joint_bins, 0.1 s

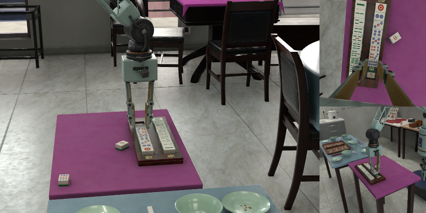R joints -40 60 79 0 41 104, 743 594 50, 0 0 -100, -90 -44 0, 37. Torso joints 161. Base. Camera 1344 -1051 736, -29 90 -34, 95 31 0

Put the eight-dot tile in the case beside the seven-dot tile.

128 128 128 128 128 128 79 128 128 128 128
